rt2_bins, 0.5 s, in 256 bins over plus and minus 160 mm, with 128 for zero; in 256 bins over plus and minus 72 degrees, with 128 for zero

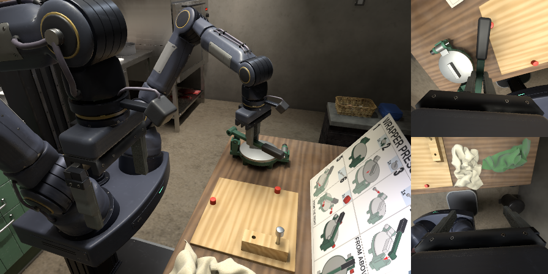R 326 -300 297, 0 0 -100, 0 -100 0, 110. L 456 171 143, 2 12 -99, -47 -87 -12, 16. Base. Camera 544 -548 562, -28 82 -50, 95 31 -1

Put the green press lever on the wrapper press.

0 128 128 128 128 128 128 0 136 203 112 131 123 175 255 128 128 128
